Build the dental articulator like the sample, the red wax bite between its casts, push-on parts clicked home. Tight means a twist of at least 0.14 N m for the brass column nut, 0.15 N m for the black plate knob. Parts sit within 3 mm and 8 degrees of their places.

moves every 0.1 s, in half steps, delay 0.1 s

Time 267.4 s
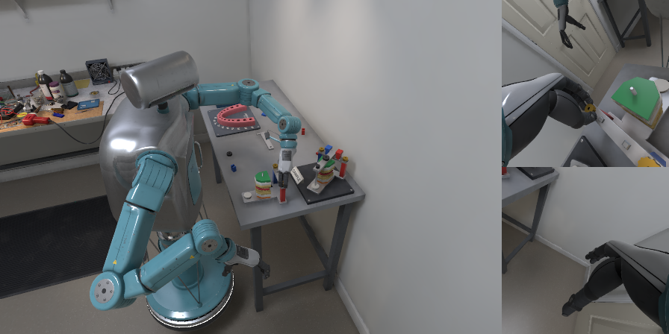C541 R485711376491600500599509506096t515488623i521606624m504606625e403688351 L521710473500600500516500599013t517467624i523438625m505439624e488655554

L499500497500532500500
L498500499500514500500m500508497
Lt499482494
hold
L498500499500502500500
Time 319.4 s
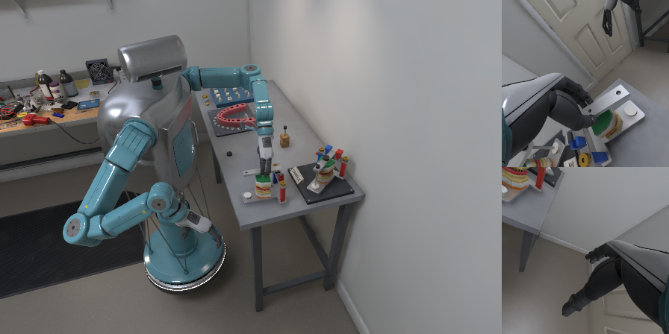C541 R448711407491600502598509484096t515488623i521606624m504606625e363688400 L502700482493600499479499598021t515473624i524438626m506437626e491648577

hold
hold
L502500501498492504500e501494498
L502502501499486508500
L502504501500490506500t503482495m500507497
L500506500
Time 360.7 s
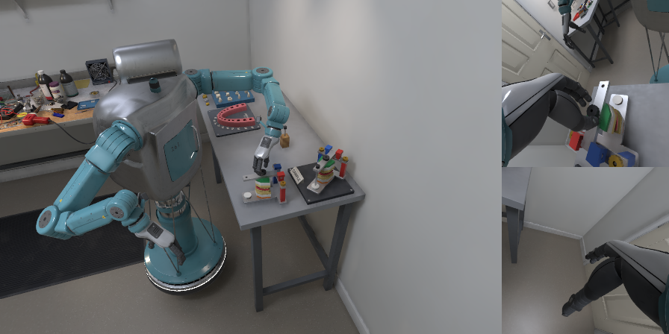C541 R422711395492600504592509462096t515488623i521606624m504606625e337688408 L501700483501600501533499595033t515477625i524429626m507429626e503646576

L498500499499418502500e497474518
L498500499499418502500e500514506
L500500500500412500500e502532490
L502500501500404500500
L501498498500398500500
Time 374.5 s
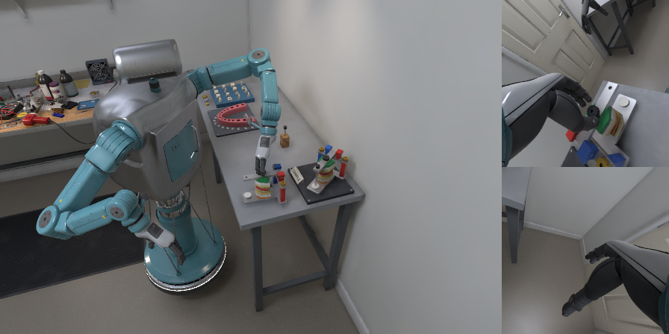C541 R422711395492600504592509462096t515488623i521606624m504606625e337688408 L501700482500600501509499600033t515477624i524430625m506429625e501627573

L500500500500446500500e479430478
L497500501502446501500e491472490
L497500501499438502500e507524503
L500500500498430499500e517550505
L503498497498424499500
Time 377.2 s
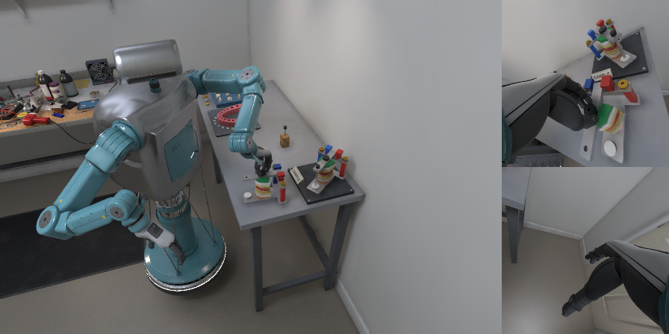C541 R422711395492600504592509462096t515488623i521606624m504606625e338689408 L501703482500600500440500420023t516473624i524435625m506434625e493631529

L500500500500566500500t502471489i498514495m500513494
L500500500500588500500t505459480i497521492m499520491e514472545
L500500500500598500500t504460480i497521492
L500500500500600500500t504462481i497522492
L502500501500600500500t502465483i498521492m501517492e519478579
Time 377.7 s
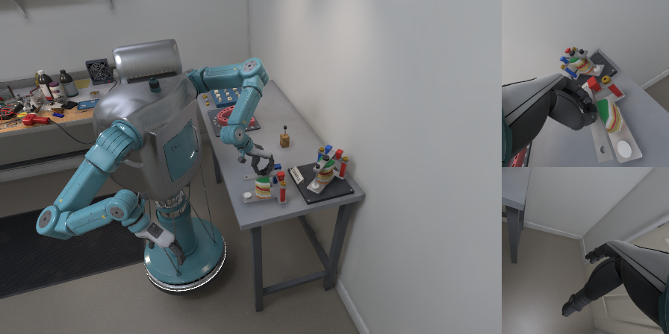C541 R422711395492600504592509462096t515488623i521606624m504606625e337688408 L501703482500600500402500479018t517468623i523435625m504436624e497625542

L502500501499600502500t501470487i498519494m502515494
L502500501499600502500t500474489i498514495m502512495e514490591
L502500501500600500500t499479493i498511497m501510497
L499502502500600500500t498485495i498508498m500507498
L500502500499596502500t497489496i498507498m500505498e499494565
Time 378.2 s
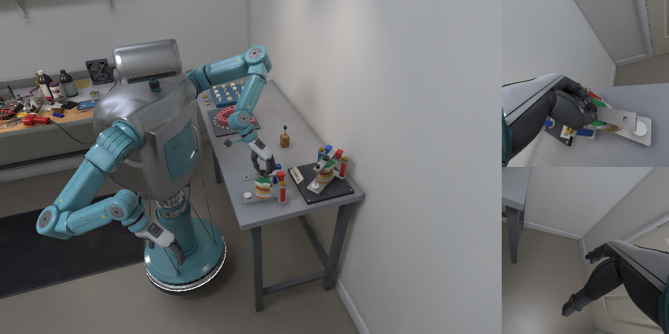C541 R422710395492600503592509462096t515488623i521606624m504606625e337688408 L501703482500600500424500565019t517469624i525436625m506436625e500623564

L502500501499580502500t498492498i498505499m500504499
L501500498500562500500t498492498
L500502500500552500500t499488497i499507498m501505498e489472491
L502502501500548500500t500484495i499508498m501507497e492480492
L503500499500548500500e507520509
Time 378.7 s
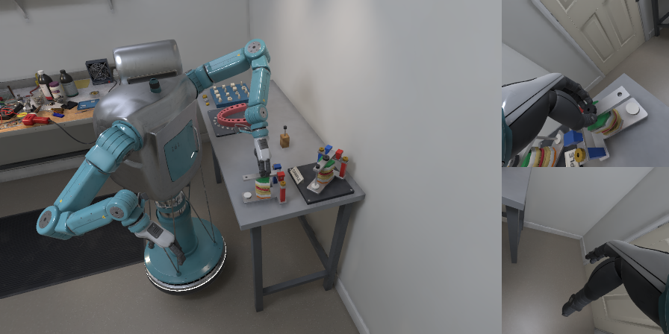C541 R422711395492600504592509462096t515488623i521606624m504606625e338689408 L501703482500600500477500597020t515471624i524436625m506436625e498617568

L503500499500548500500
L500500500500538500500
L500500500500520500500
hold
Lt499491498i499504499m500504499
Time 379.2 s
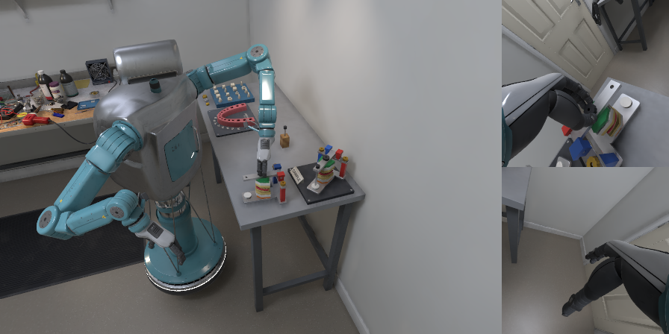C541 R422711395492600504592509462096t515488623i521606624m504606625e338689408 L501703482500600500507500600020t516471624i524436625m507436625e501626572

hold
Lt500495499i499502499m500502499
Lt500499500i500501500m500501500
L500498500t500501500i500499500m500499500
Li500498500m500498500
L500496500500498500500t500501500i500498500m500498500
L500492500500494500500t500502500i500497500m500497500
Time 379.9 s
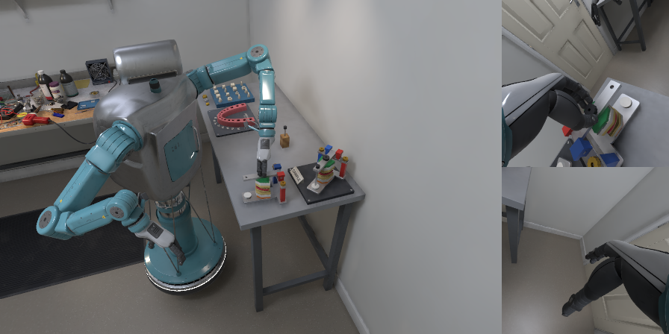C541 R422711395492600504592509462096t515488623i521606624m504606625e338689408 L501702482500600500506500600025t516473624i524434625m506434625e500626572

L500488500500482500500t500503500i500497500m500497500e493476501
L498490499500462500500i500497500m500497500e491470496
L497492501500446500500e493482495
L497496501500438500500t499501500e505516504
Re501498498 L501498498500434500500i499499500m500499500e514544504
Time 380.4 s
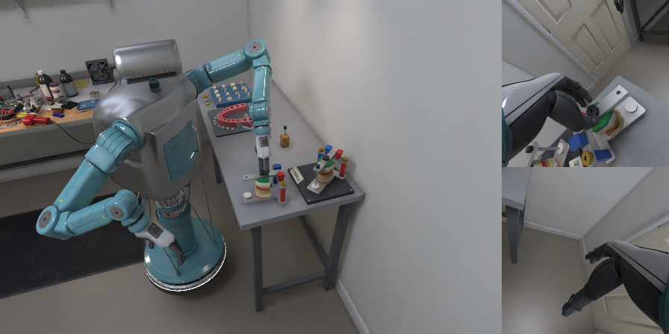C541 R422711395492600504592509462096t515488623i521606624m504606625e337688408 L501700483500600501471499596031t516476624i525430625m506430625e499623572

L503498497498428499500
L501500498500412500500t500501500
L499500497500398500500
L499500497500392500500
L501500498500390500500e491502398
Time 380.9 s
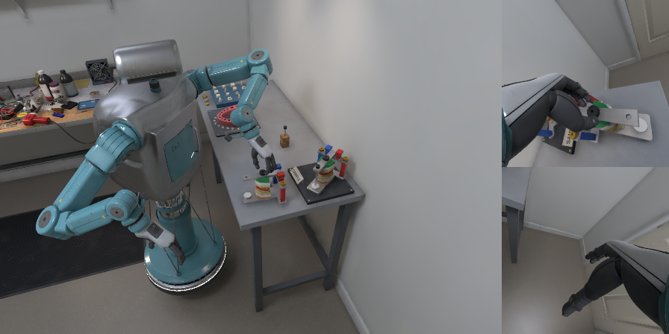C541 R422711395492600503592509462096t515488623i521606624m504606625e337688408 L501700482499600500410499544032t515477624i524429625m506429625e501628559

L500500500501390498500
L498502499501396498500e480508407
L497506501502412501500e477502421
L497510501502432501500
L500516500502462501500
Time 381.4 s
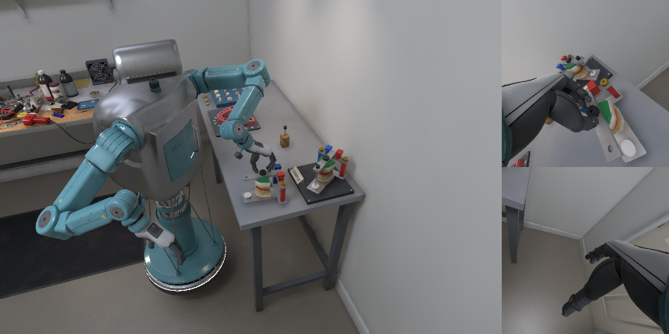C541 R422711395492600503592509462096t515488623i521606624m504606625e337688408 L501701482500600500407500462033t515477624i524429625m506429625e497630538

L501514498500486500500
L500508500
hold
hold
L499502502t500496500i500504500m500503500
Lt500495500i500505500m500505500
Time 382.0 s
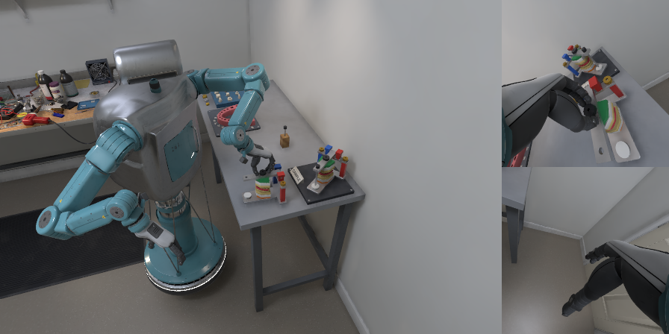C541 R422711395492600504592509462096t515488623i521606624m504606625e337688408 L501703482500600500410500456032t515477624i524429625m506430625e497631537

L499500502t500495500i500505500
L500500500500502500500t500499500i500501500m500500501
L500500500500518500500t501488497i499506498m500505498
L500500500500542500500t503473490i498514496m499513495
L500500500500572500500t504463483i498519493m499518492e511476550
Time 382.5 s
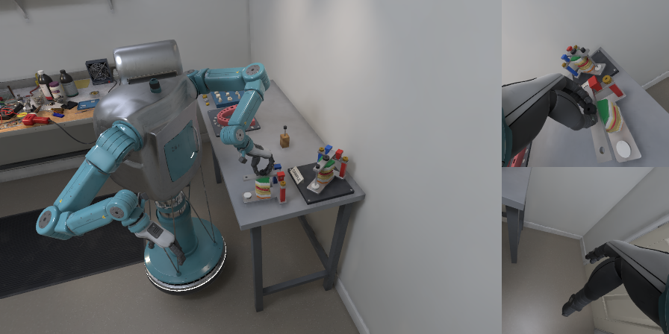C541 R422711395492600504592509462096t515488623i521606624m504606625e337688408 L501703482500600500406500465021t516471624i523434625m506434625e498631540

L500500500500598500500t503466485m499516493
L500498500500612500500t502471488i498517494m500513494
L499500502500614500500e515492604
L499500502500614500500t501476491i497513496m500511496
L500498500499610502500t501480493i498511497m499509497
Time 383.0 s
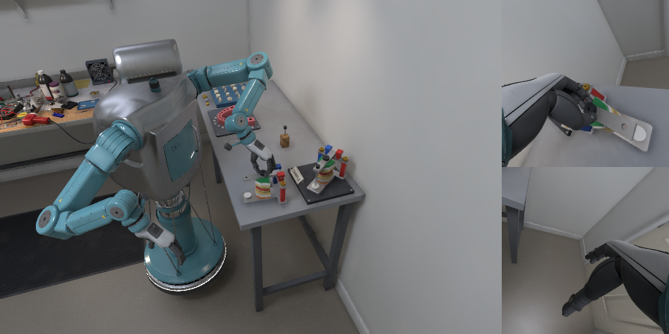C541 R422711395492600504592509462096t515488623i521606624m504606625e337688408 L501703482500600501415500553019t516469624i524435625m506436624e501627563

L500500500499596502500t501483495i498510498m499507498e497492559
L500500500500578500500t500486496i499509498m500506498e489470526
L498500499500570500500t500488497i499508498m501505498
L500500500500564500500t500490497i499506498m501504498
L501500498498558499500t500491498m500503499e505520509
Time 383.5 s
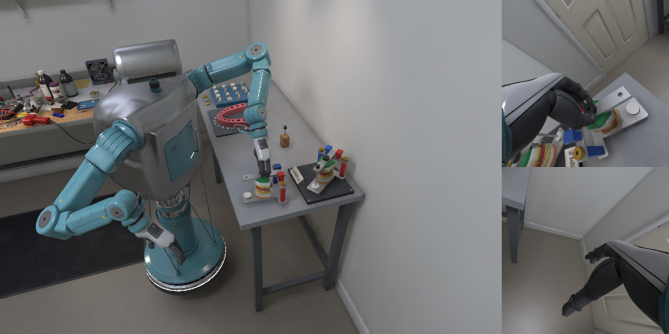C541 R422711395492600504592509462096t515488623i521606624m504606625e337688408 L501703482500600501477499597020t515471624i524435625m506435625e499622571

L501500498500554500500
L500500500500556500500t500493498i499505499m500502499
L500500500500562500500t500490498m500503499
L500500500500576500500
L500500500500588500500t500489497i499507498m500504499
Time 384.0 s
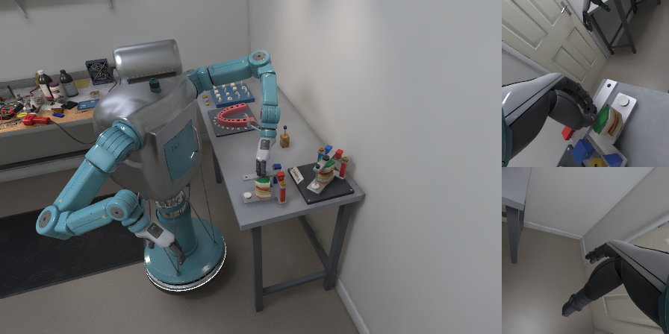C541 R422711395492600503592509462096t515488623i521606624m504606625e337688408 L501703482500600501530499596021t515471624i524435625m506435625e503638572

L501500498500602500500t500488497e506548433
L499500497500610500500t500486496i499509498m500506498
L499500497500614500500t500487496e491522392
L499500497500614500500t500488497i499508498
L499500497501616498500t500489497i499507498m500504499e472502382
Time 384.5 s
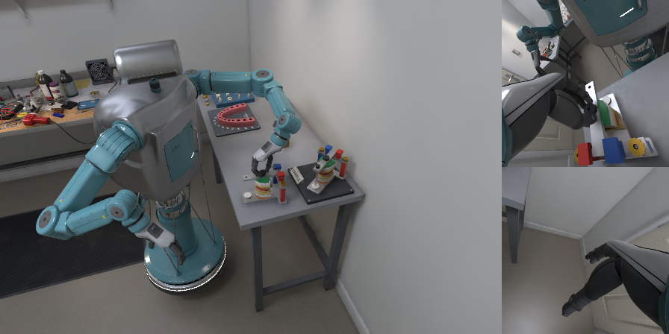C541 R422710395492600503592509462096t515488623i521606624m504606625e337688408 L501703482499600500595501531020t515471624i524435626m506436625e502647549

L498500499501614498500t500491498i499506498m500503499
L500500500501594498500t500492498m500502499
L500500500501570498500t500493498i499505499
L500500500502540496500
hold
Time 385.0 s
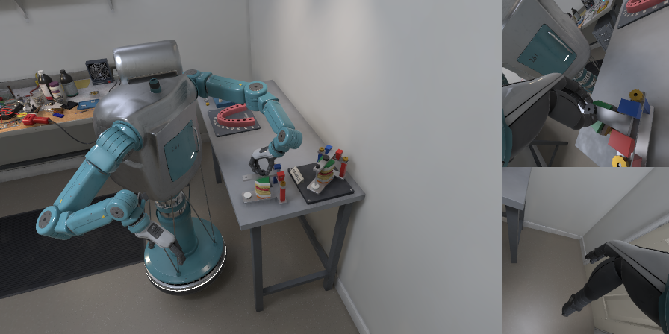C541 R422711395492600503592509462096t515488623i521606624m504606625e337688408 L501703482498600499588501452021t515472624i524435626m506436625e496648530

Lt500490498
Lt500491498
Lt500494499i499504499m500501500
Lt500498500i500502500
L500498500t500501500i500499500m500499500
Lt500501500i500499500
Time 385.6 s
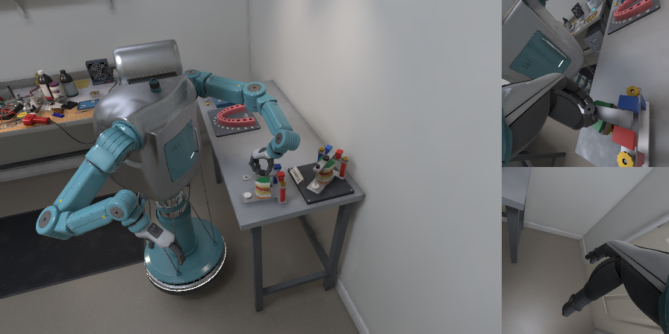C541 R422711395492600504592509462096t515488623i521606624m504606625e337688408 L501703482500600500586500450023t516473625i524434626m506435625e495647530

Lt500502500i500498500m500498500
L500494500500498500500t500502500i500498500m500497500
L500488500500492500500t500504500i500495500m500495500e502488505
L500488500500474500500e508488516
L499490502500452500500e517492537
